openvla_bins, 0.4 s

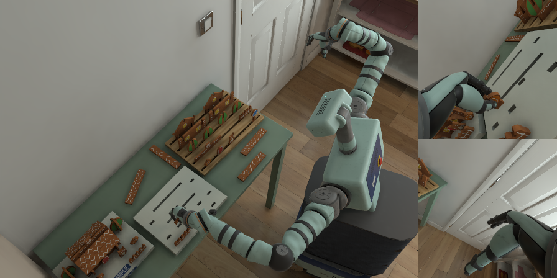R 472 -392 1865, 4 55 83, -59 -66 46, 81, tips 13 -10 103, 18 89 104, 3 90 105. L -120 314 1668, -19 51 84, 76 62 -20, 4, tips 13 -32 105, 18 -48 106, 3 -48 105. Base. Camera 1647, -4 -55 -83

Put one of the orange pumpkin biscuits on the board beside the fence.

128 128 128 128 128 128 255 128 128 128 128 128 128 128 128 128 128 138 140 128 127 129 0 128 128 128 128 128 128 128 128 128 128 128 128
